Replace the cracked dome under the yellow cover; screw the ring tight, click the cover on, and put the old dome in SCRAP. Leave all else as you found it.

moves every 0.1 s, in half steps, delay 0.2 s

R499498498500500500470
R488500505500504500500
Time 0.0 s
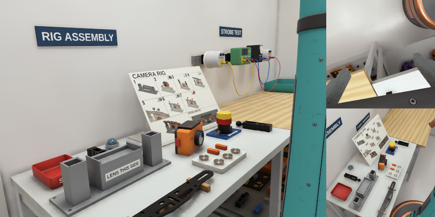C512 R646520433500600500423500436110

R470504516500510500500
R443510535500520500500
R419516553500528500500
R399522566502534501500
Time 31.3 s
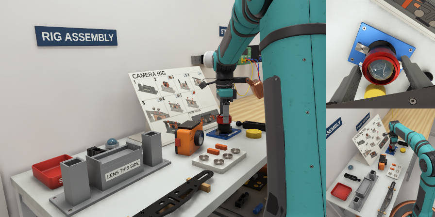C512 R556564491500600500527500596070

R501498498500646500500
R501498498499636502500
R501498498499614502460
R501498498499564502460
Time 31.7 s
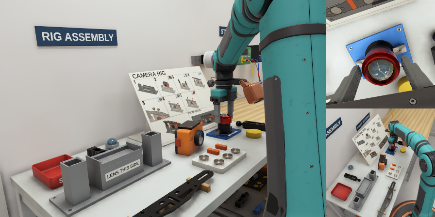C512 R556564491501600500583499556070

R499498498500508500460
R501496498500444500490
R501496498500396500490
R501496498500368500490
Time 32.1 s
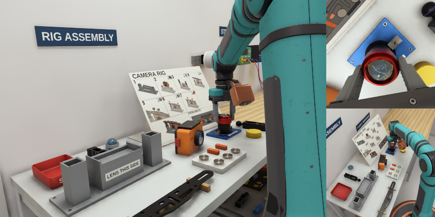C512 R556564491500600500597500526058

R499494498500356500500
R499494498500352500500
R499494498500352500500
R499492496500350500500
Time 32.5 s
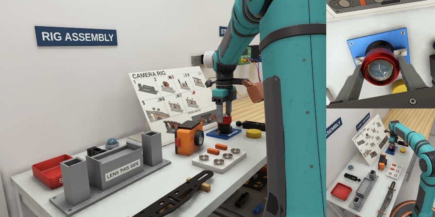C512 R556564491500600500549500587058

R499492496500350500500
R499492496500350500500
R499490496500350500500
R499490496500352500500
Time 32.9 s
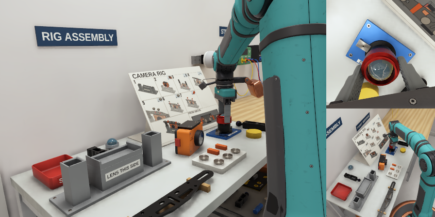C512 R556564491500600500470500595058

R499490496500352500500
R499490496500352500500
R500490494500352500500
R500490494500360500500
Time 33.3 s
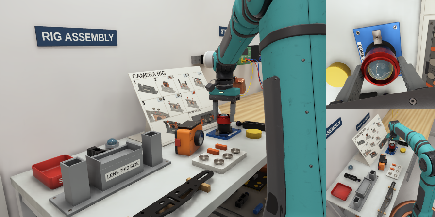C512 R556564492500600500415500553058

R500490494500374500500
R500490494500412500500
R499492496500450500500
hold
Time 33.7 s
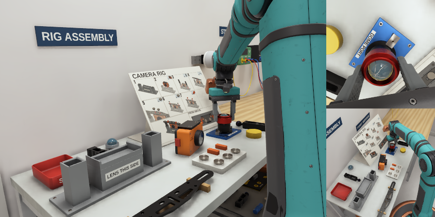C512 R556564491500600500403500476058

hold
hold
hold
R501492496500522500512
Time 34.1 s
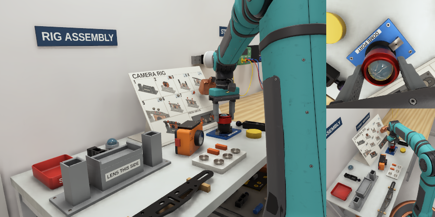C512 R556564491500600500406500467058

R501492496500548500500
R501494496500586500500
R501498498500616500500
R499500498500636500500
R499498498500644500500
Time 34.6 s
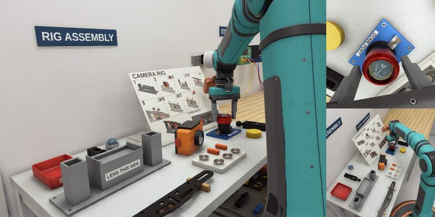C512 R556563491499600500401499487070

R499498498501646498500
R501498498501648498500
R501498498500648500500
R499498498500648500500
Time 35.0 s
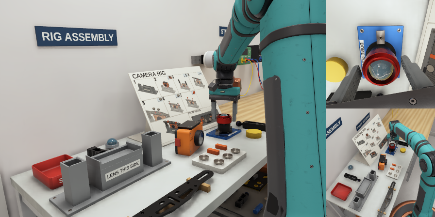C512 R556563491500600500425500566070

R499498498500648500500
R499500498500646500500
R501500498500634500500
R501498498500612500460
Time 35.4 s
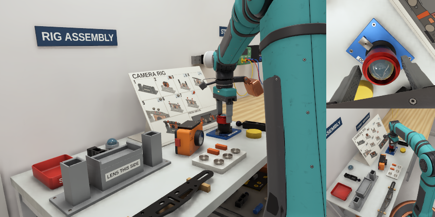C512 R556563491500600500496500600070

R501498498500562500460
R499498498498508499460
R499496496498444499490
R499496496498398499490
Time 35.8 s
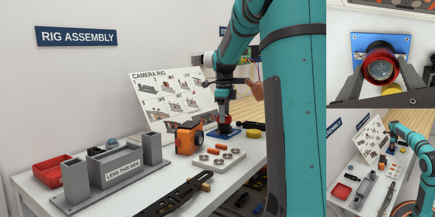C512 R556564491500600501549499587058

R499494496498368499490
R499494496498354499500
R499494498500350500500
R499492496500350500500
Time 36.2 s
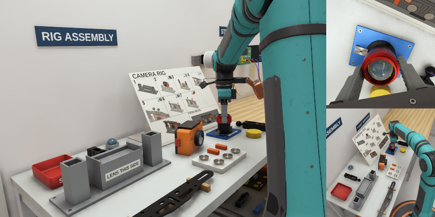C512 R556564491500600500500500600058

R499492496500350500500
R499494496500350500500
R499496496499350502500
R499496496499352502500
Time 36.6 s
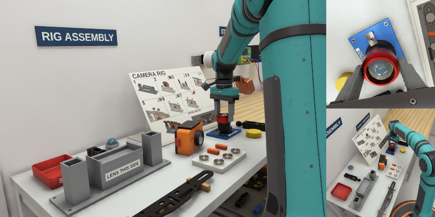C512 R556563491501600500435500576058

R499496496499360502500
R499496496500374500500
R499496496500410500500
hold
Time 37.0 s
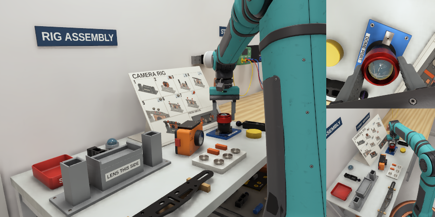C512 R556563491500600500400500497058

hold
hold
hold
hold
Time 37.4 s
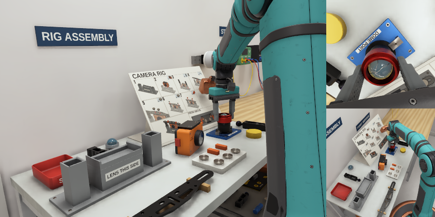C512 R556563491500600501405500468058

R501480496
R502462494
R503438490500496500500
R506430481500490500500
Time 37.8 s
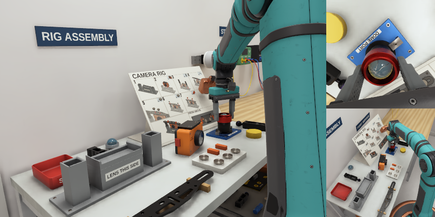C512 R556561491500600500406500467058

R516440446500474500500
R527462410500460500500
R538492380500448500500
R542518367500444500500
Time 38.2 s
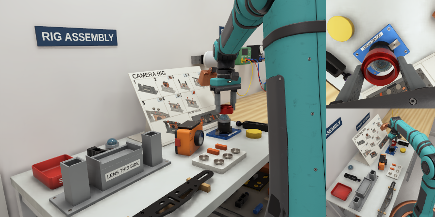C512 R558553487500600500408500460058

R541552372498440499500
R537578386498442499500
R525600418498450499500
R516606448500460500500
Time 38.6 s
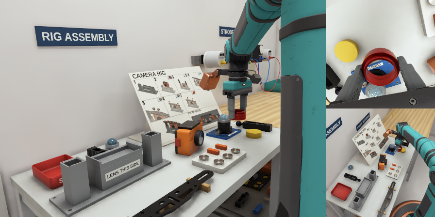C512 R564556467500600500425500434058

R507590475500476500500
R502566488
R499536496
hold
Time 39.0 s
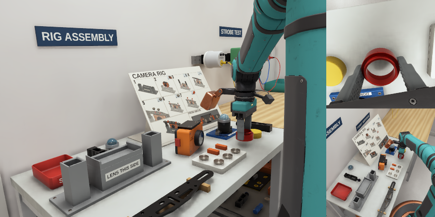C512 R567572459500600500440500420058

hold
hold
hold
R501498498500500500519
hold
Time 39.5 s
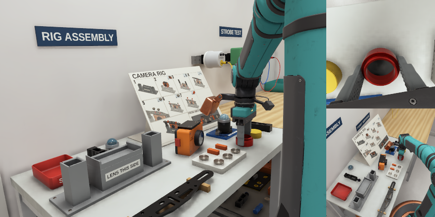C512 R567576459500600500441500419058

hold
hold
R499486498
R499466498
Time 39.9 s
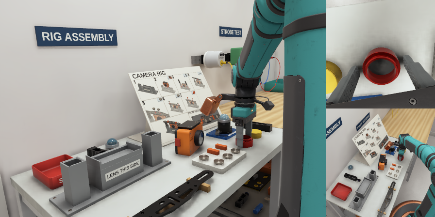C512 R567576459500600500441500419077

R498438499500492500500
R498410508500476500500
R493396525500460500500
R483394551500446500500
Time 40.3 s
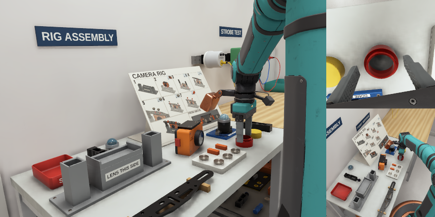C512 R567570459500600500443500418077

R475410576500440500500
R468432599500436500500
R465454610500436500500
R461472616500436500500
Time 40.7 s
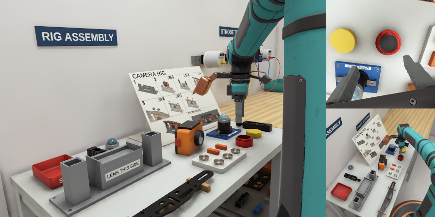C512 R563554470500600500472500404077

R464486606500442500500
R470496585500454500500
R480500559502468501500
hold
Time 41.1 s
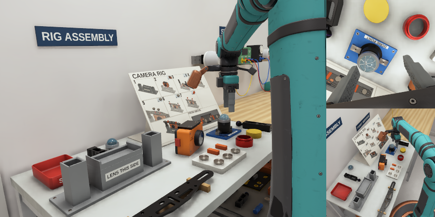C512 R558551485500600499501499400077

hold
R498496501500498500500
hold
hold
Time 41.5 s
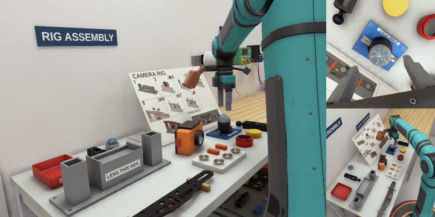C512 R557551491500600500511500401077

hold
R501516498500500500495
R499534498
R499552498
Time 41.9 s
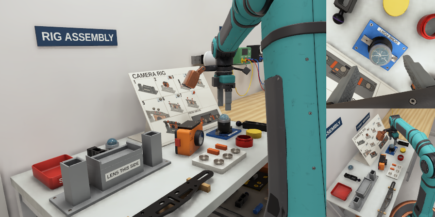C512 R556551491500600500511500401075

R499558498
R499552498
R501540498
R501524498
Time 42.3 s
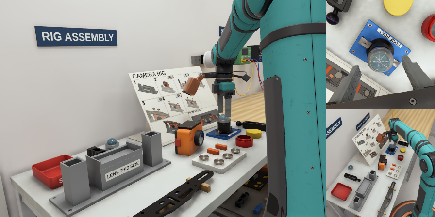C512 R556559491500600499511499401072

hold
hold
R499498498500500500492
hold
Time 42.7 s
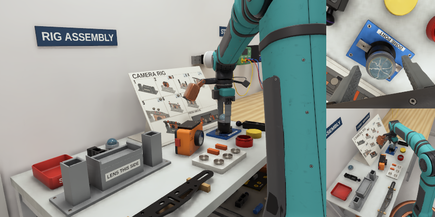C512 R556563491500600500511500401072

R499496498500500500492
hold
R501496498502500501492
hold
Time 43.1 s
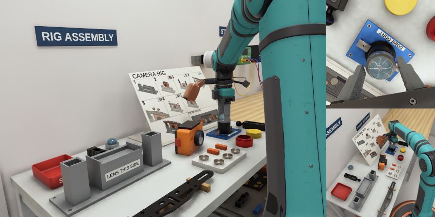C512 R556563491500600499511499401056

R501498496500500500492
R499498496500500500500
hold
hold
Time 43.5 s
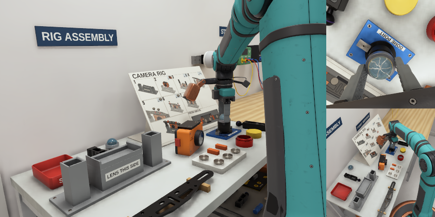C512 R556563491500600500511500401049

hold
R501484498
R497470495500498500500
R482450482500486500500
R463436464500472500500
R438430444500458500500
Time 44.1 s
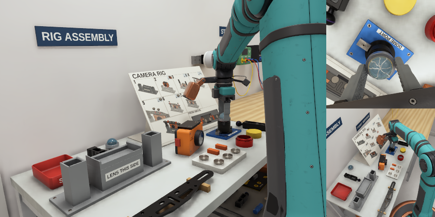C512 R556561491500600500512500401049

R418430425500450500500
R406434415500444500500
R400438409500442500500
R398440409500442500500
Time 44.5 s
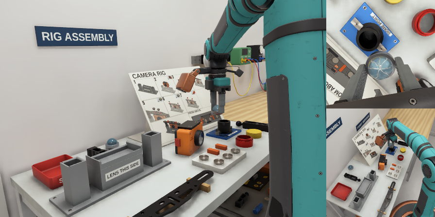C512 R545550481500600500537500407049

R399442407499442502500
R399444407499440502500
R397448406498440501500
R397448406498440499500
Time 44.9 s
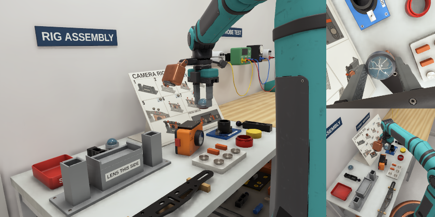C512 R529541467500600500565500424049

R395448406500442500500
R397450406500442500500
R402452410499444502500
R417458423498452501500
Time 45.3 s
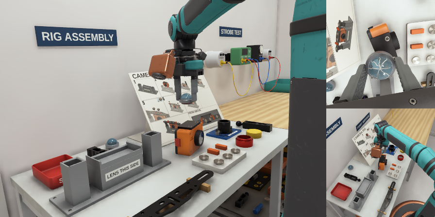C512 R515534454501600500583500445049

R436468441498464501500
R461478463499478502500
hold
R494494492500496500500
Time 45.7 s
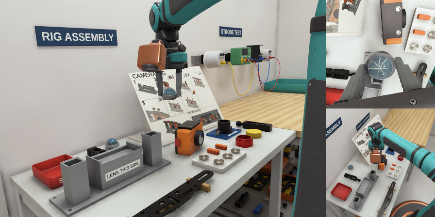C512 R502528443500600500595500467049

hold
hold
hold
hold
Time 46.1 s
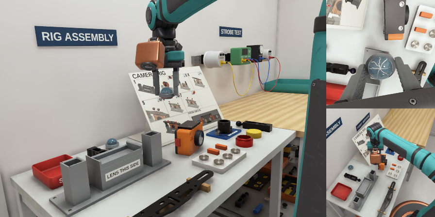C512 R500527441500600500596500470049

hold
hold
R501500498
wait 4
R480506492500502500500
R457514483500504500500
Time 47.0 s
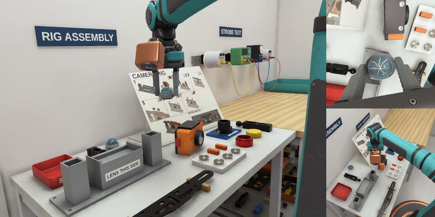C512 R500528441500600500595500470049

R423528471500508500500
R399536461499510502500
R382542456499512502500
R374546454499512502500
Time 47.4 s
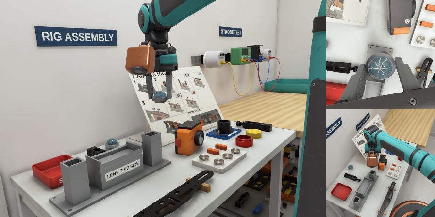C512 R491531438501600500594499467049

R371548451501514502500
R371548451499514502500
R369548450499514502500
R369548450499514502500
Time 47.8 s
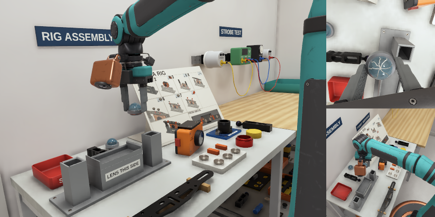C512 R474538432501600500592499461049

R370550453499514502500
R371552451499514502500
R372554453499512502500
R372556453499512502500
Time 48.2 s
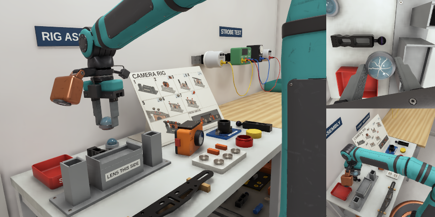C512 R451547424501600500588499453049

R378560455501512502500
R385562457499514502500
R408558464499512502500
R433550474
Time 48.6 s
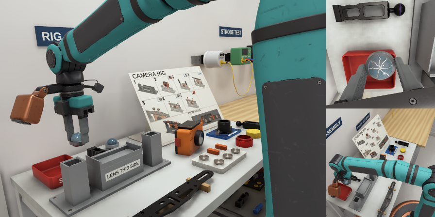C512 R433555418501600500585499448049

R463534485
R483516493499502502500
hold
hold
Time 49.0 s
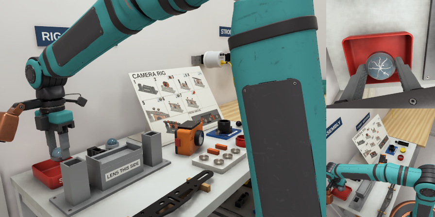C512 R423563414501600500583499444049

hold
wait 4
R502512501
R501530502
R501546502
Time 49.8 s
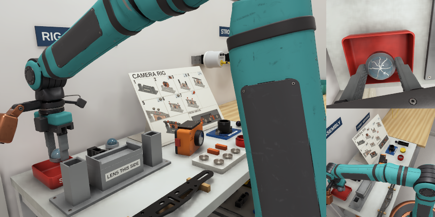C512 R422564414500600500583500444049

R502550501
R502544501
R502534499
hold
